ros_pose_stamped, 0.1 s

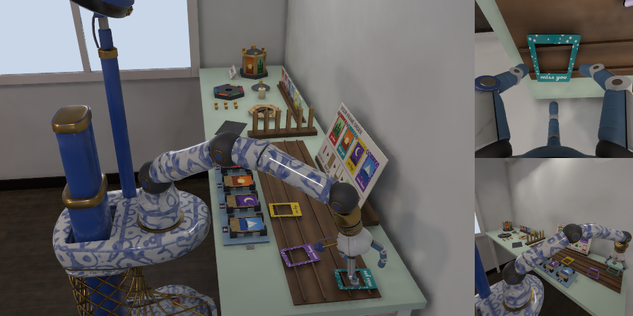R 625 -363 55, 32 -2 -95, 54 83 16, 88, tips 0 -52 147, 45 26 147, -45 26 147. Base. Camera 206 -1128 895, 9 85 -52, 99 -11 0
pose: {position: {x: 0.6250, y: -0.3628, z: 0.0549}, orientation: {x: 0.290, y: 0.943, z: 0.037, w: 0.158}}
gripper: {position: 0.0878}
thumb: {thumb_x: 0.0000, thumb_y: -0.0519, thumb_z: 0.1467}
index: {index_x: 0.0451, index_y: 0.0260, index_z: 0.1465}
middle: {middle_x: -0.0449, middle_y: 0.0257, middle_z: 0.1467}
base: {forward: 0.0000, left: 0.0000, turn_left: 0.000}

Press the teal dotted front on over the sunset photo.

pose: {position: {x: 0.6262, y: -0.3628, z: 0.0518}, orientation: {x: 0.290, y: 0.943, z: 0.037, w: 0.158}}
gripper: {position: 0.0881}
thumb: {thumb_x: 0.0000, thumb_y: -0.0517, thumb_z: 0.1469}
index: {index_x: 0.0448, index_y: 0.0260, index_z: 0.1465}
middle: {middle_x: -0.0453, middle_y: 0.0258, middle_z: 0.1467}
base: {forward: 0.0000, left: -0.0001, turn_left: 0.000}
